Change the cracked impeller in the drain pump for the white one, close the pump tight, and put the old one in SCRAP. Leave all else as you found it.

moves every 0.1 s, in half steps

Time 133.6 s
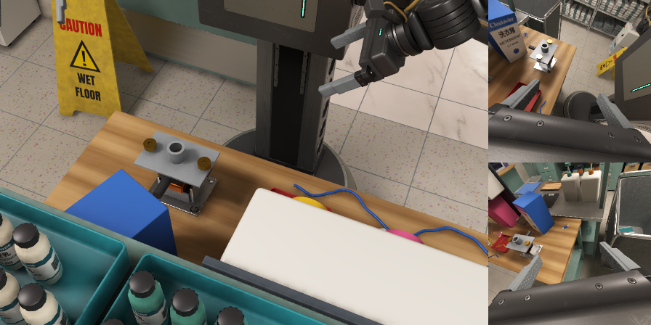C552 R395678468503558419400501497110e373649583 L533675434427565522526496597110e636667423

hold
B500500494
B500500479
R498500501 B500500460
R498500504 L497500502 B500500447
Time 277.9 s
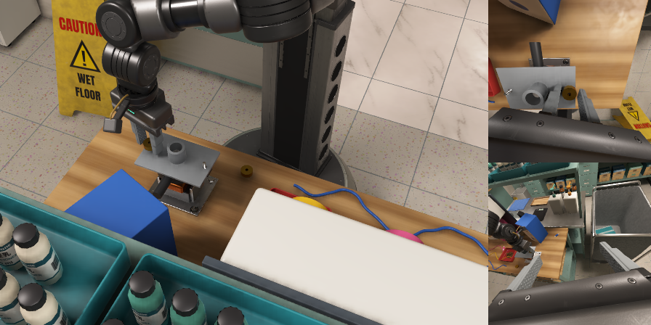C552 R385640492489558419401501514110e384611608 L450718426500600500415500552032e507626416

L501502502500376500500e498502501
L500498500501378502500e500500500
L500500500500378500500e500498500
L500500500500378500500e500500500
L501500502500378500500e500500500
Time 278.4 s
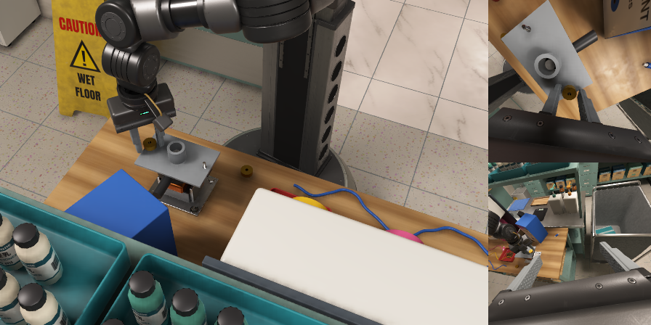C552 R385640492489558419401501514110e384611608 L450718426500600500412500452032e506626416

L500500500498376501500e502502499
L502498499498376501500e502498499
L502500499501378502500e500498500
L500500500501376502500e502500499
L500500500500378500500e498500501
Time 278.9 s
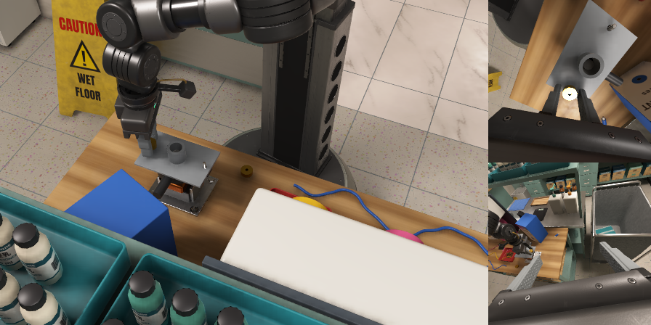C552 R385640492489558419401501514110e384611608 L450718426500600500499500400032e507626416

L500500500500378500500e500504500
L500500500500380500486
L500500500500416500500
L503500500500460500500
hold
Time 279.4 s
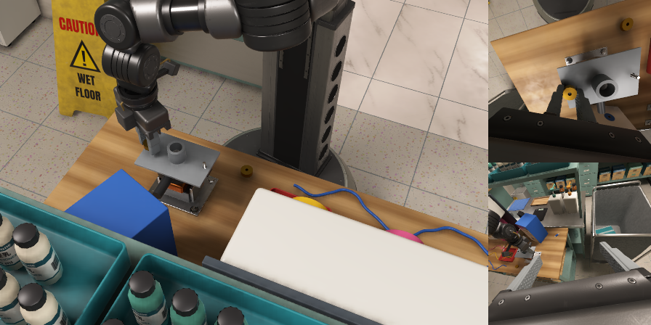C552 R385640491489558419401501514110e384611608 L451718426500600500564500423024e507629415

L501500502500502500500
L501500502500538500493
L501500502500584500500
L501500502500616500504e495470509
L501500502500622500500
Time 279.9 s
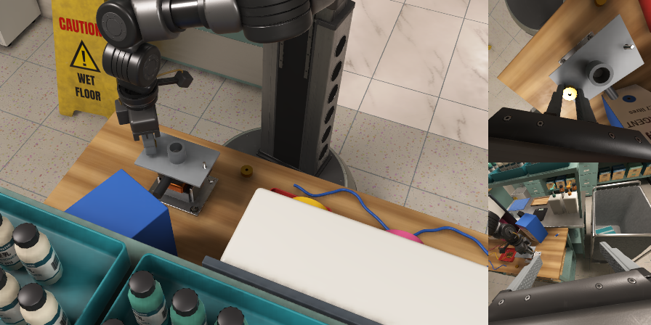C552 R385640492489558419401501514110e384611608 L450718426500600500512500401023e507626416

L501500502500624500500
L501500502499622498500e491470515
L501500502499622498500
L500500500499622498500
L500500500499622498500e491468520
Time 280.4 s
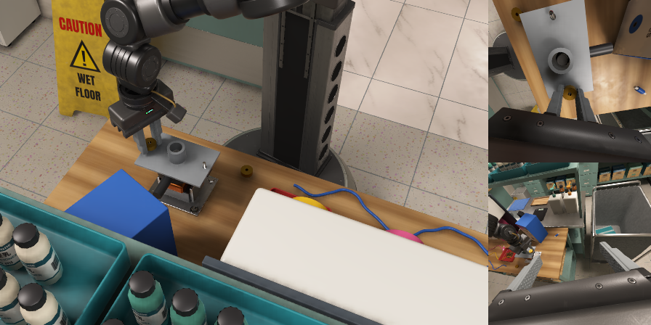C552 R385640492489558419401501514110e384611608 L450718426500600500419500441023e505619419

L500500500499622498500e492476516
L500500500500622497500
L500500500500622497500e497496505
L500500500499622498500e499506498
L500500500500624500500e502506496
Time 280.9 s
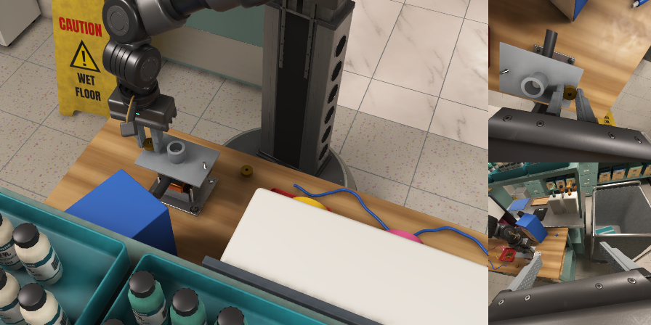C552 R385640492489558419401501514110e384611608 L451718426500600500409500541023e504615421

L500500500500622500500e498498501
L500500500499624498500e498500501
L500500500500622497500
L500500500500624497500e498498504
L498500501500624500500e500502500
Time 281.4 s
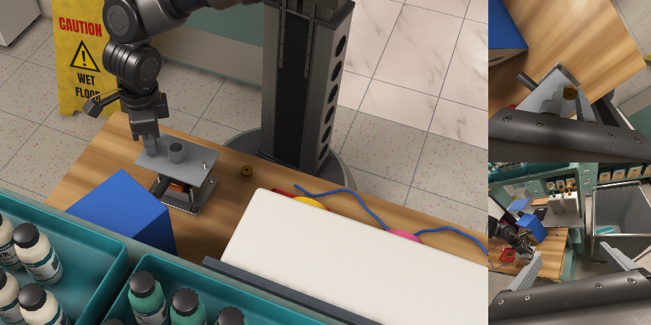C552 R385640492489558419401501514110e384611608 L451718426500600500492500600023e504615422

L498500501500622500500e500506497
L498500501500622500500e498498501
L498500501502624499500e500500500
L498500501502624499500e499506498
L498500501502622499500e500502500
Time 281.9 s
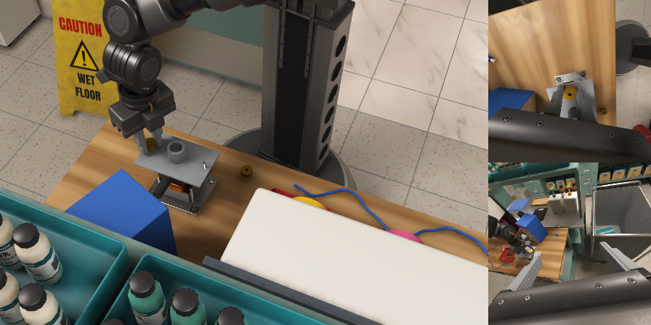C552 R385640492489558419401501514110e384611608 L451718426500600500582500557023e504615421

L498500501500622500500e500500500
L500500503500620500500
L500500503500586500500
hold
hold
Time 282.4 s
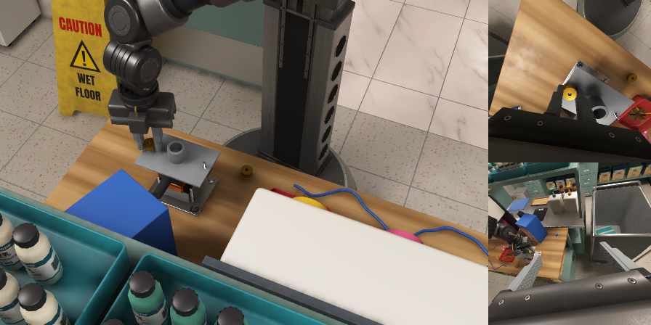C552 R385640491489558419401501514110e384611608 L451718426499600500600501490023e504613422

L500500503500500500500
hold
L500500503500500500510
L500500503500500500509
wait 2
L502500499499480498500
